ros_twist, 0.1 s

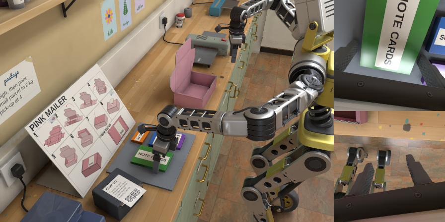R 377 -154 152, 0 0 -100, 33 -94 0, 60. L 471 491 21, 13 1 -99, 5 -100 0, 110. Base. Camera 132 1244 862, 31 -74 -60, -92 -39 0

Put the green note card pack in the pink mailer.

right_twist: {linear: {x: 0.000, y: 0.000, z: 0.000}, angular: {x: 0.00, y: 0.00, z: 0.00}}
right_gripper: {position: 0.060}
left_twist: {linear: {x: 0.000, y: 0.000, z: 0.000}, angular: {x: 0.00, y: 0.00, z: 0.00}}
left_gripper: {position: 0.085}
cmd_vel: {linear: {x: 0.000, y: 0.000}, angular: {z: 0.00}}
